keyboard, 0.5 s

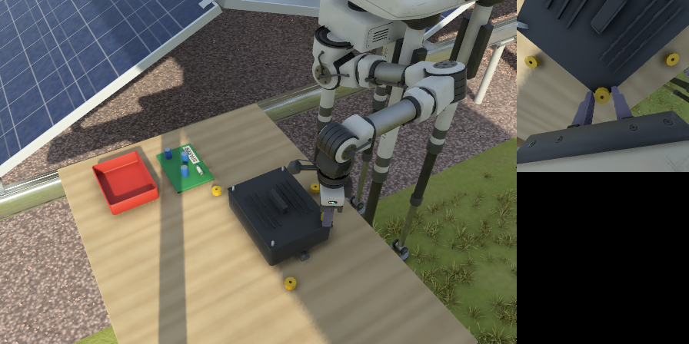R 158 828 694, 0 100 0, 6 0 100, 32. Base. Camera 914, 0 70 71, 100 0 0

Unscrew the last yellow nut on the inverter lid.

> e63
